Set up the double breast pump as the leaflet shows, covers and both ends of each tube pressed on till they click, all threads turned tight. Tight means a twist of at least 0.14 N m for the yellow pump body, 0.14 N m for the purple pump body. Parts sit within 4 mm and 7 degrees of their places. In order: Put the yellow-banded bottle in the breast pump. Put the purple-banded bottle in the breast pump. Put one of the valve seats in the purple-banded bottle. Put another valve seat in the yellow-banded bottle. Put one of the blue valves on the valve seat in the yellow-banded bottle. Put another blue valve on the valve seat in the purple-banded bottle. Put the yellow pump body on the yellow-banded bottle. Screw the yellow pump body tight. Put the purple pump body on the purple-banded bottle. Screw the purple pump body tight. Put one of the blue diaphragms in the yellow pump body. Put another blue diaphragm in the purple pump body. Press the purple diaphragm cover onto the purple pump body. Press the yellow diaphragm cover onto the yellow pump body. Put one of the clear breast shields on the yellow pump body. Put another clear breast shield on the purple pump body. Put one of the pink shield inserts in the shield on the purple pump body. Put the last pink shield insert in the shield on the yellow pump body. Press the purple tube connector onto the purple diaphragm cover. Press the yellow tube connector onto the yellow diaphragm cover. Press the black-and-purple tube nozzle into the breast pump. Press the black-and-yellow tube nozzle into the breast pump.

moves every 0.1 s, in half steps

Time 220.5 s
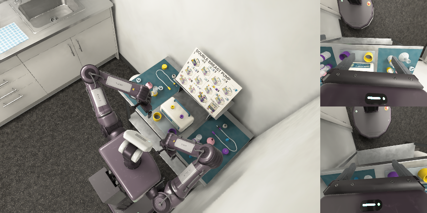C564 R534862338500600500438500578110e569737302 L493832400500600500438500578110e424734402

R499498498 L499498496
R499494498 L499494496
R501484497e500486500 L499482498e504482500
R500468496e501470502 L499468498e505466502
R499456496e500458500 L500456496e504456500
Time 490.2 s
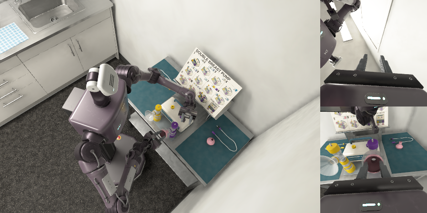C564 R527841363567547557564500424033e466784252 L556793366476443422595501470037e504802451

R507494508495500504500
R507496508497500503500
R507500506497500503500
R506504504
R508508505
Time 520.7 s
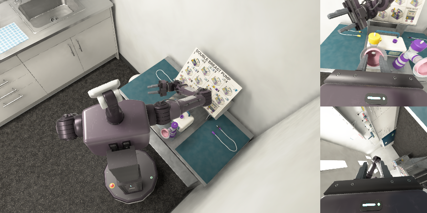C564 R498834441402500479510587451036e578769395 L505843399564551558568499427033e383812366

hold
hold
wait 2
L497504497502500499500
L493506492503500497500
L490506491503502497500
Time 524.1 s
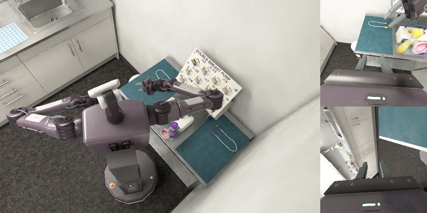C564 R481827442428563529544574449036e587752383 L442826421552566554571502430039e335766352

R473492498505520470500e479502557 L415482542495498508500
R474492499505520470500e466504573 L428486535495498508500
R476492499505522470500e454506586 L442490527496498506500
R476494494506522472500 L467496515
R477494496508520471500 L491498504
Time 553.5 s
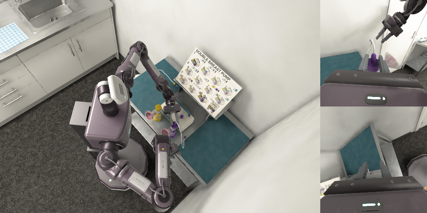C564 R548837326557582497423552462036e517760259 L546835378521513403402500479029e479778484

R506482489509494501500e470486456 L494496524502498499500
R514466482518488502503e431476415 L491488542504498500500
R524460469525484503500e394488393 L495466526514494503500
R535462457529480504500 L508446499525490503500
R542466449531478503500 L519440478532490505500
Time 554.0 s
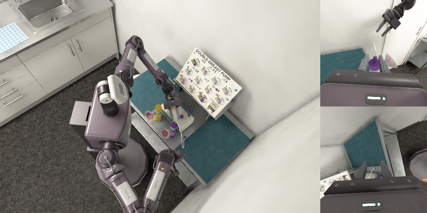C564 R555829319553582520427557462039e496758238 L547826384526527407404501473029e473769487

R546470448530480501500 L528444468532488505500
R548472451530480501500 L540450470532488505500
R546474452529480502500 L547454473530488505500
R537480458524482501500 L553456475530488505500
R527486466520486501500 L553456475532488505500e587518470
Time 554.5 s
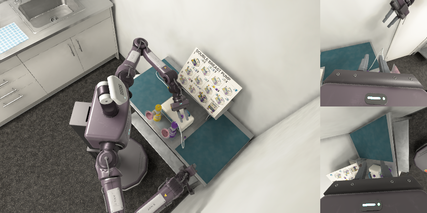C564 R568823306545574550432565465039e475761228 L560813375534554423407506463029e482771484

R514492482511492500500 L553458477532488505500e597506462
L554462479529490504500
L545468484525492503500
L535476491520492503500
L518486495511494502500
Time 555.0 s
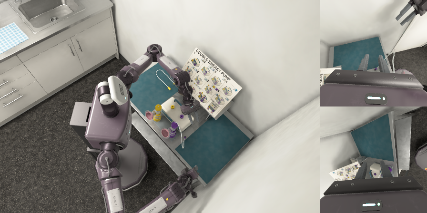C564 R569822304544572553433566466039e474762228 L573804370537571441410512457029e506770473

L502496499504498500500
hold
R496498501 L497498503
hold
hold
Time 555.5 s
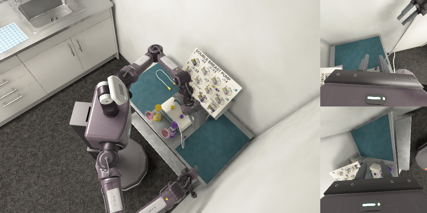C564 R569822304544572553433566466039e474762228 L573804371538572442410512457029e507769472

L498500501
L497500503
hold
hold
hold
hold
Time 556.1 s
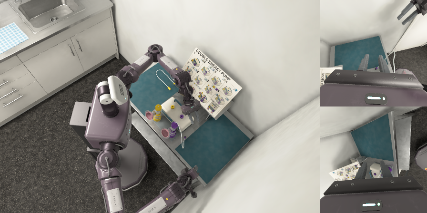C564 R569822304544572553433566466039e474762228 L573804371538572442410512457029e507769472

R498494501 L498494501
R498480501e507480502 L498480501e503482497
R498464501e507460502 L498464501e503464497
R496454501500500500500e507452502 L496454501e503454497
R496450501e505454502 L496452501e503454497
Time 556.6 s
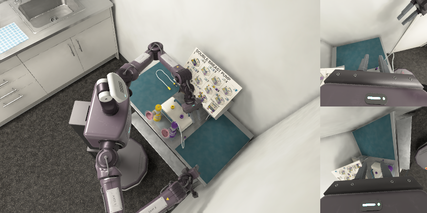C564 R569815304544572553433566466039e474754228 L573797371538572442410512457029e507762472

R496452501e505456502 L496454501e503456497
R498466501e507462502 L498464501e503464497
R498482501e507478502 L498480501e505478496
hold
hold
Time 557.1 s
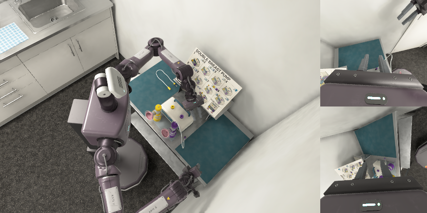C564 R569808304544573553433566466039e474747228 L573790371537572442410512457029e507755472

hold
L496498501
hold
B500501503
B499502511
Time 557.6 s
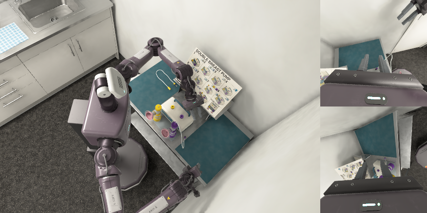C564 R569807305544572553433566466039e475747228 L573790372538572442411512457029e507755472

B499503522
B498504533
B498506542
B497507550
B497508557
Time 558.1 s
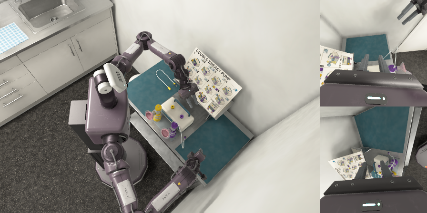C564 R575807329535572559439566456039e491747237 L568790395546572449419512443029e489755483

B496509564
B496510570
B495510573
R496498501 B495510576
B495510577
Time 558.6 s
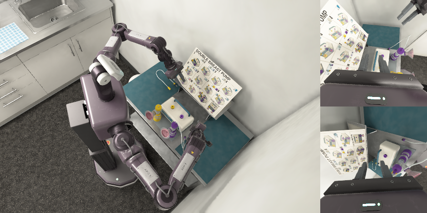C564 R575807373517573567454566440039e519747260 L550790435559572463437512423029e451755497

B496511578
B496511577
B496510574
B495509569
B496509564
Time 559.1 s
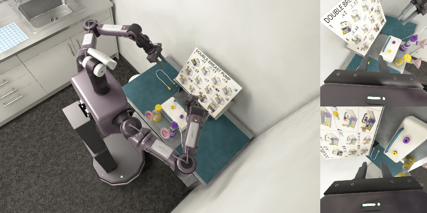C564 R563808416498573569472566430039e541747293 L521790469567572481462512408029e408755500

B497508557
B497507550
B497506541
B498504532
B499503522
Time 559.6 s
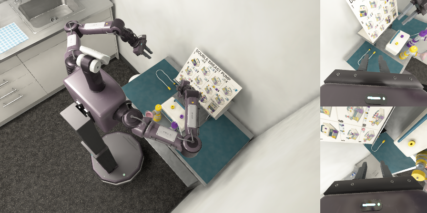C564 R550807438487573567484566426039e550747315 L500790484569572493477512403029e382755495

B500502513
B500501506
B501501508
B501502517
B502503529
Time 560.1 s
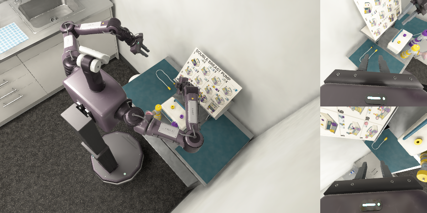C564 R547808445483572567488566426039e552747322 L495790487569572496482512402029e375755494

B503505539
B504506547
B504507554
B505508561
B505509568
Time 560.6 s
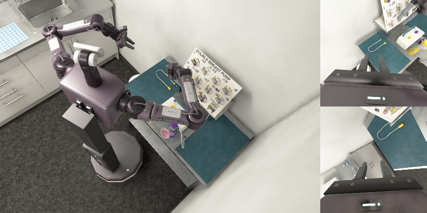C564 R527808472470572562504566425039e558747351 L468790503569572511503512401029e351755485

B505510572
B505510575
B506510577
B506510578
B505510577
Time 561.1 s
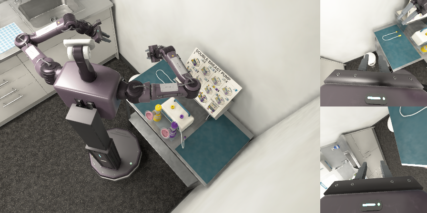C564 R490807503453573550526566429039e556747395 L425790515562572530532512406029e319755464

B505510575
B505509572
B505509567
B504508561
B504507554
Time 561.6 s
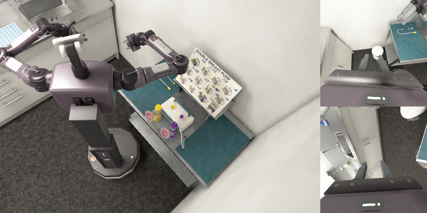C564 R452807519442573536543566438039e542747433 L385790514553572545555512417029e296755437

B504506546
B503505537
B502503528
B501502518
B501501508
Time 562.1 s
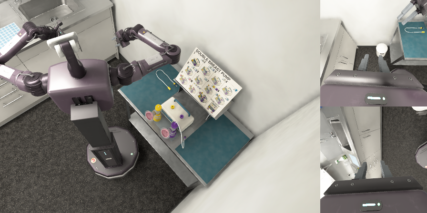C564 R434807524438573529550566443039e532747451 L368790511547572551564512424029e288755421

hold
hold
hold
hold
hold
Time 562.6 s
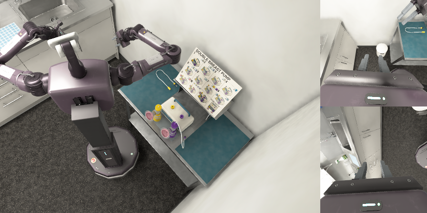C564 R435807524438572529550566443039e532747451 L369790511547572551564512424029e288755421

R523502487502494493500
R549510477502486484500
R566524472505480479500
R576538468503476475500
R579546467502474473500
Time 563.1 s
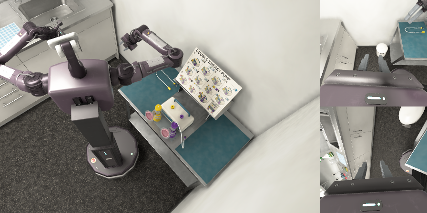C564 R451814517447582522569557455039e535747446 L369789511547572551564512424029e288755421

R578550468503474475500
R575552467501474476500
R575552467499474477500
R575552467499472477500
R575552467499472477500
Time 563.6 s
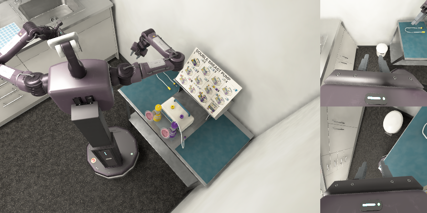C564 R472829509462592511589539477039e537748440 L369790511547572551564512424029e288755421

R576550468498472477500
R576550468496470478500
R576550468496470480500
R575552467496470480500
R576550468495470481500
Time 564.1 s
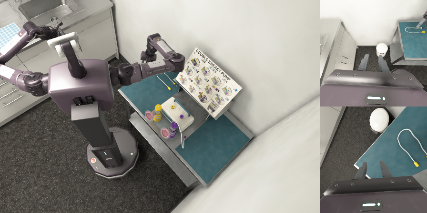C564 R493844501480598499598520503039e538750438 L369790511547572551564512424029e288755421

R575550467493470481500
R575550467493470481500
R574548469493470481500
R574548469490470485500
R574548469490470485500e493502526
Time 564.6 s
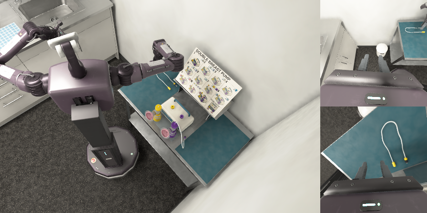C564 R515858493497599487595507530039e537751441 L369790511547572551564512424029e288755421

R575550467490470485500
R574548469488470485500
R572550465485470484500
R569550469486470486500
R560546472487474490500
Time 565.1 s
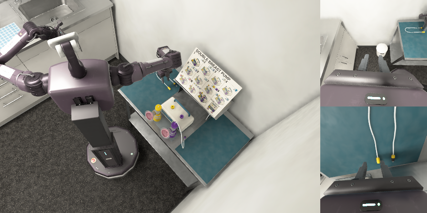C564 R534871485514596477584500554039e534754447 L369790511547572551564512424029e288754421

R547540477490480491500
R526524484493488494500
R508508493497494497500
R500500496
hold
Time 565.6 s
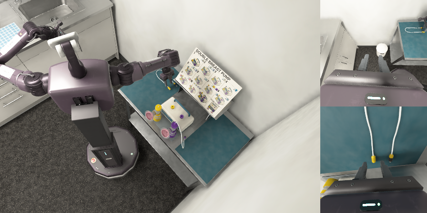C564 R541878482521594473578500563039e531757451 L369790511547572551564512424029e288754421

hold
hold
hold
hold
R497496499
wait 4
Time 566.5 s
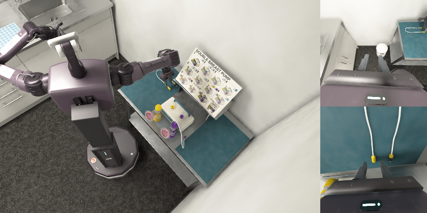C564 R541877482521594473578500563039e532756451 L369790511547572551564512424029e288754421

hold
hold
R501514491
R506530487
R508534486
R505532490
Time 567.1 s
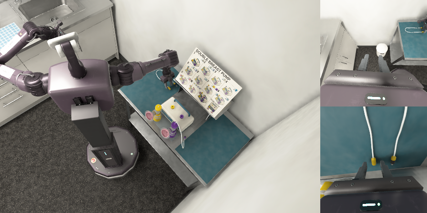C564 R542883480521594473578500563039e530759453 L369790511547572551564512424029e288754421

R505526490
R503518490
R500508496
hold
R499498498
hold
R499498498500500500467
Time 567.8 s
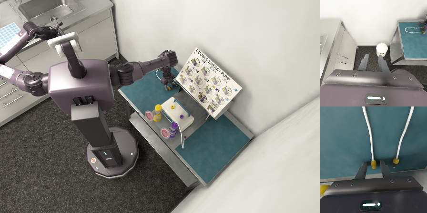C564 R543888479521594473578500563039e529761454 L369790511547572551564512424029e288754421

hold
hold
hold
hold
hold
hold
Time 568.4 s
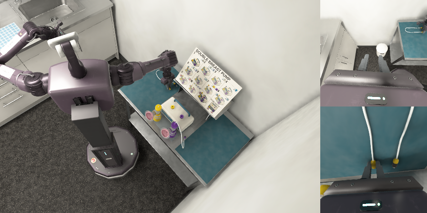C564 R543888479521594473578500563013e529761454 L369790511547572551564512424029e288754421

hold
R497492497 L497496497
R488468502504502499500 L485482495
R475442508508502499500 L469466491
R447434501514504499500 L449462485
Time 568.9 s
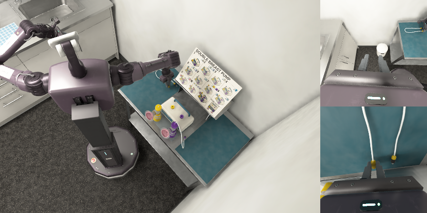C564 R539879481521595477579497562013e532757450 L365785511547572551564512424029e287753419

R418438493523508498500 L433464481
R404444490525508499500 L424466482
R401450489526508501500 L427472483
R401454489526508501500 L438480490
R401456489524508501500 L452486493
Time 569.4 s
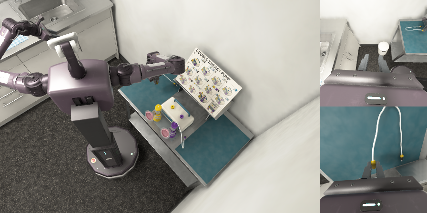C564 R513865478521598500583482553013e539752436 L346777507547572551564512424029e283750408

R403454488525510503500 L474494495
R408452489525508503500 L492498497
R424454491520506503500
R441460497516506502500
R467476498509504501500
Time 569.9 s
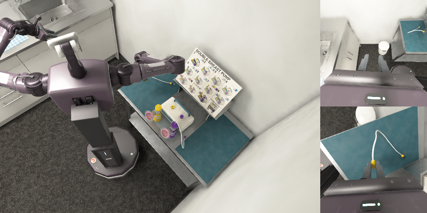C564 R493854476519597516587475543013e539751436 L344777506547572551564512424029e283749406

hold
hold
hold
R501500497
L500498496
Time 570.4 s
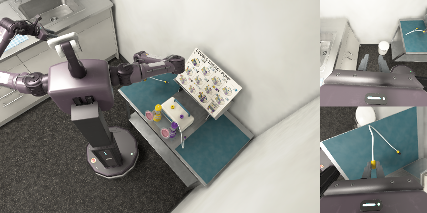C564 R492853476520597517587475542013e538751437 L344777506547572551564512424029e283749406

hold
R501502497
hold
hold
hold
